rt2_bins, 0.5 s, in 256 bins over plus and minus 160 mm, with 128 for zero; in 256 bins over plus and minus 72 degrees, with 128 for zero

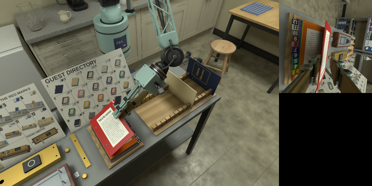R 891 -423 996, 0 -83 -55, 0 -55 83, 30. Base. Camera 1310 -580 1618, -56 36 -74, 57 82 -4

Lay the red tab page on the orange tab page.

0 128 128 114 147 128 128 212 128 128 128
